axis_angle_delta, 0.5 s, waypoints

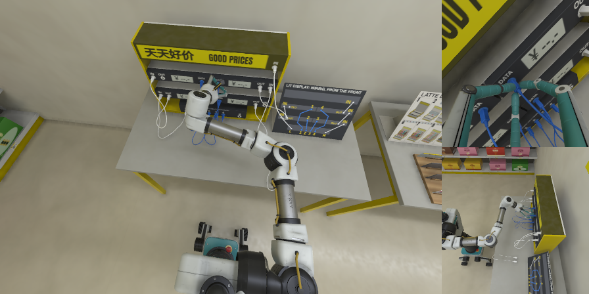R 813 112 306, 85 -13 -52, -53 -26 -81, 12, tips 0 -6 197, 12 9 199, -14 8 199. Base. Camera 149 7 960, 45 6 -89, 14 -99 0

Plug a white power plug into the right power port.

position: -7.1 -5.7 2.1; rotation: 0.83 0.32 -0.45 6.4; gripper: 4.2; thumb: 0.0 -2.1 0.2; index: 1.1 0.5 0.0; middle: -1.0 0.6 0.0
base: 0.0 0.0 0.0
